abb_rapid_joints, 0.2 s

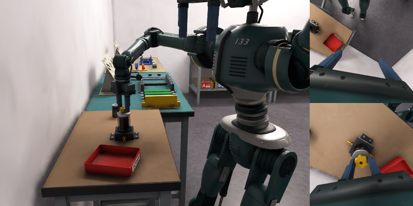R joints 106 70 -120 113 -91 74 -162, 400 -338 138, 0 0 -100, -40 92 0, 38. L joints 153 35 -120 95 -41 99 -130, 377 177 487, 0 0 -100, 0 100 0, 110. Torso joints 478. Base. Camera 744 728 527, -40 -86 -31, -91 42 0
T_ROB_R: MoveAbsJ [106.4,69.8,-120.4,113.0,-90.8,74.0,-161.7], vmax, fine, tool0;
T_ROB_R: g_MoveTo 38.1;
T_ROB_L: MoveAbsJ [153.5,35.1,-120.4,95.1,-40.8,98.7,-130.2], vmax, fine, tool0;
T_ROB_L: g_MoveTo 110.0;
Set_torso [478.4];
Set_base [0.0,0.0,0.0];

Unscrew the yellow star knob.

T_ROB_R: MoveAbsJ [106.4,69.5,-120.5,112.9,-90.9,74.3,-161.3], vmax, fine, tool0;
T_ROB_R: g_MoveTo 46.8;
Set_base [-0.2,-0.2,0.0];
